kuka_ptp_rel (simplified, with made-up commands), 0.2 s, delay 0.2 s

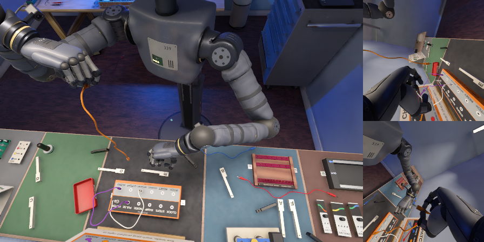R joints 89 20 -33 96 109 -96 -35, 428 -20 602, 24 30 -92, -42 89 18, 0, tips 18 35 106, 19 55 108, 7 45 63, -10 43 56, -22 42 51. L joints 21 47 -21 130 63 -62 -46, 479 145 280, 59 -7 -81, -9 98 -15, 15, tips 17 -25 106, 17 -68 108, 6 -43 74, -10 -40 66, -21 -39 59. Torso joints 843. Base. Camera 572 326 944, -40 -25 -88, -43 90 -6

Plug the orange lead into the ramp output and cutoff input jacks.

R: PTP_REL {A1 0.01, A2 0.01, A3 0.01, A4 0.05, A5 0.01, A6 0.01, A7 0.04}
R: GRIP(0.0)
L: PTP_REL {A1 -2.02, A2 0.37, A3 -0.55, A4 -1.25, A5 6.30, A6 5.58, A7 -11.80}
L: GRIP(15.5)
